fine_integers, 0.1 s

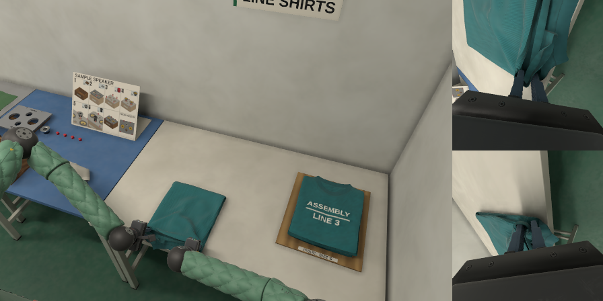R 605 -237 815, 61 0 -79, -79 1 -61, 16. L 607 -6 815, 61 0 -79, -79 1 -61, 16. Base. Camera 26 -564 2059, 66 23 -72, 33 -94 0
60488,-23654,81494,-18324,18481,-6328,1568,60714,-575,81488,-18290,18513,-6320,1609,0,0,0

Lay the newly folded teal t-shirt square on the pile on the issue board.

59284,-23551,82067,-18136,18279,-6599,1967,59578,-643,82121,-18087,18309,-6581,2009,-22,4,0
